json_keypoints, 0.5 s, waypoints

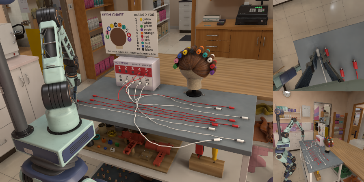R 408 303 22, 0 17 -99, 100 0 0, 12. Base. Camera -585 -711 702, 79 43 -43, 45 -89 -8
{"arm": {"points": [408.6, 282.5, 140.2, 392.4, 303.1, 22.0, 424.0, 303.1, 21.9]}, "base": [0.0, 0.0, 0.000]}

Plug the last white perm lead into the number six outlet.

{"arm": {"points": [414.3, 274.6, 177.6, 407.0, 296.4, 59.4, 426.8, 293.4, 59.3]}}
